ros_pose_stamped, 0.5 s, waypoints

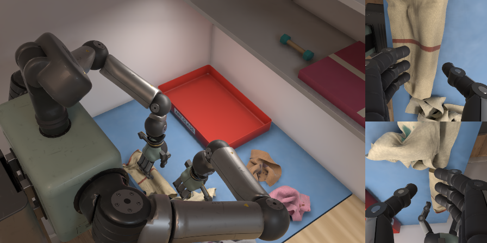R 429 1 122, 0 34 -94, -100 3 1, 26, tips 0 -23 145, 23 21 147, 0 21 146, -23 21 147. L 403 176 64, -6 0 -100, 100 2 -6, 48, tips 0 34 145, 23 -32 146, 0 -32 146, -23 -32 146. Base. Camera -90 -664 1349, 41 55 -73, 81 -59 1
right_pose: {position: {x: 0.4288, y: 0.0012, z: 0.1225}, orientation: {x: -0.684, y: 0.709, z: 0.124, w: 0.118}}
right_gripper: {position: 0.0258}
right_thumb: {thumb_x: 0.0000, thumb_y: -0.0227, thumb_z: 0.1448}
right_index: {index_x: 0.0230, index_y: 0.0207, index_z: 0.1466}
right_middle: {middle_x: 0.0000, middle_y: 0.0208, middle_z: 0.1463}
right_ring: {ring_x: -0.0230, ring_y: 0.0205, ring_z: 0.1466}
left_pose: {position: {x: 0.4029, y: 0.1763, z: 0.0644}, orientation: {x: -0.700, y: -0.713, z: 0.020, w: 0.021}}
left_gripper: {position: 0.0483}
left_thumb: {thumb_x: 0.0000, thumb_y: 0.0339, thumb_z: 0.1451}
left_index: {index_x: 0.0230, index_y: -0.0321, index_z: 0.1464}
left_middle: {middle_x: 0.0000, middle_y: -0.0321, middle_z: 0.1464}
left_ring: {ring_x: -0.0230, ring_y: -0.0321, ring_z: 0.1465}
base: {forward: 0.0000, left: 0.0000, turn_left: 0.000}

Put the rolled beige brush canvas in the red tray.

right_pose: {position: {x: 0.4288, y: 0.0012, z: 0.1225}, orientation: {x: -0.684, y: 0.709, z: 0.125, w: 0.118}}
right_gripper: {position: 0.0259}
right_thumb: {thumb_x: 0.0000, thumb_y: -0.0237, thumb_z: 0.1448}
right_index: {index_x: 0.0230, index_y: 0.0208, index_z: 0.1464}
right_middle: {middle_x: 0.0000, middle_y: 0.0207, middle_z: 0.1464}
right_ring: {ring_x: -0.0230, ring_y: 0.0205, ring_z: 0.1461}
left_pose: {position: {x: 0.4036, y: 0.1769, z: 0.0200}, orientation: {x: -0.703, y: -0.711, z: 0.020, w: 0.023}}
left_gripper: {position: 0.0484}
left_thumb: {thumb_x: 0.0000, thumb_y: 0.0341, thumb_z: 0.1450}
left_index: {index_x: 0.0230, index_y: -0.0316, index_z: 0.1463}
left_middle: {middle_x: 0.0000, middle_y: -0.0320, middle_z: 0.1463}
left_ring: {ring_x: -0.0230, ring_y: -0.0319, ring_z: 0.1464}
base: {forward: 0.0000, left: -0.0002, turn_left: 0.000}
